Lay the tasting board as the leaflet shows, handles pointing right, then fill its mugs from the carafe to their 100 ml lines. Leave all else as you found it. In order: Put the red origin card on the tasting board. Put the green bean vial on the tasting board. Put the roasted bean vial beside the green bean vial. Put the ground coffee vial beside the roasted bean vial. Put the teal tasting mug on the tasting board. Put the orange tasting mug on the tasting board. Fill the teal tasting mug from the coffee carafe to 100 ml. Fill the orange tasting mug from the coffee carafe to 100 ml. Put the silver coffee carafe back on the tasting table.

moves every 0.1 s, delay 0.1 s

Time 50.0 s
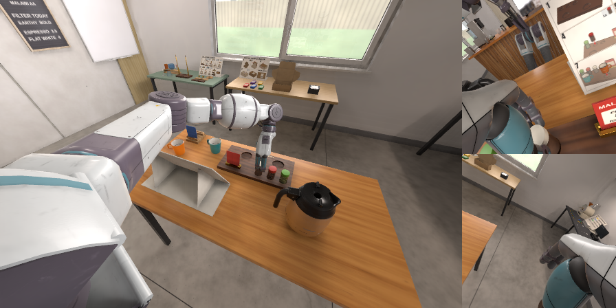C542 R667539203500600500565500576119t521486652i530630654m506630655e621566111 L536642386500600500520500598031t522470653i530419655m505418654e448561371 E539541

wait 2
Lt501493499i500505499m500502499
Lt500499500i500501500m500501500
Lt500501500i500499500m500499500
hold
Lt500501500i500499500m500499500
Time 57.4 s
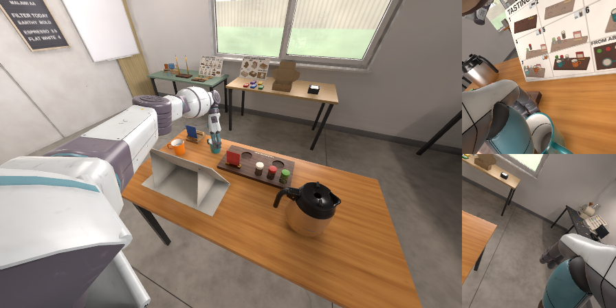C542 R667539203500600500565500576119t521486652i530630654m506630655e621566110 L478644440500600500474500597067t522484653i530397655m506397654e434562369 E539541

L539466485e494481501
L550465479500498500500e497483502
L556469477500497500500e503488502
L559477477499496499500e510492502
L562486476499495499500e516496503
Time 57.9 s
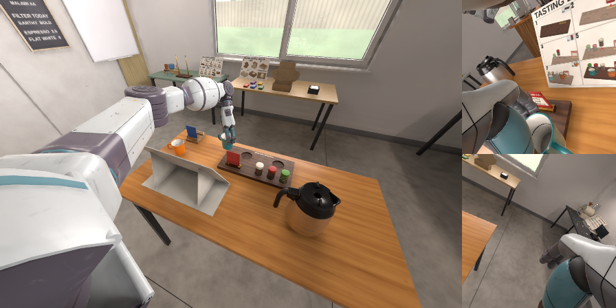C542 R667540203500600500565500576119t521486652i530630654m506630655e621566111 L502629430499600501470499595066t522484653i530397655m506397654e434555371 E539541

L562494476499494499500e519500502
L564497475500494499500e522502502
L563498475500494499500e525503502
L564500474500494499500e528504502
L563503475500494499500t499484498e531504501
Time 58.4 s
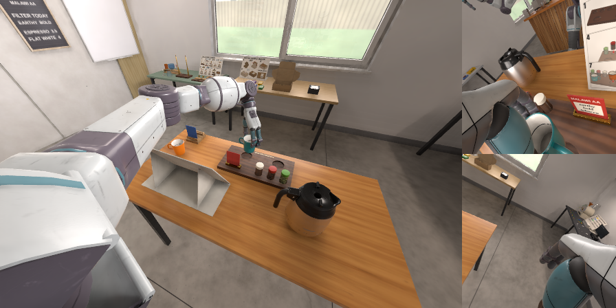C542 R667539203500600500565500576119t521486652i530630654m506630655e621566111 L533627417499600500460499592066t522484653i530397655m506397654e446555371 E539541

L563506475500495499500e535505500
L562510476500496499500e539507499
L562514476e542510496
L552516480500499499500e538511495
L536517486e528510495
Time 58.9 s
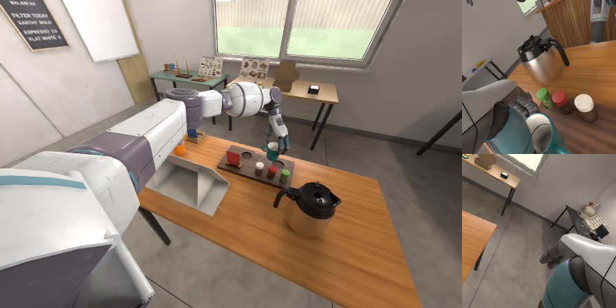C542 R667539203500600500565500576119t521486652i530630654m506630655e621566111 L563632404499600500455500589067t520485653i530398655m505397654e466559369 E539541

L517515493e514508497
Le504504498
L500501500
hold
L500501499t502483498
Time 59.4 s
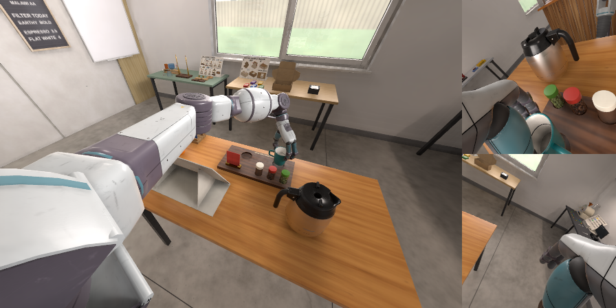C542 R667539203500600500565500576119t521486652i530630654m506630655e621566111 L568636402500600500455500589067t520485653i530398655m506397654e470561368 E539541

hold
hold
L499505500500500499500
L498511499
L498514499
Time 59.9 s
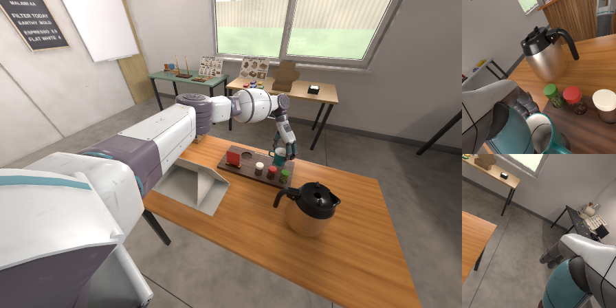C542 R667539203500600500565500576119t521486652i530630654m506630655e621566111 L568640402500600500455500589067t521485653i530397655m506397654e470563368 E539541

L500510500500501500500
L501508500
L501507500
L499504500
hold
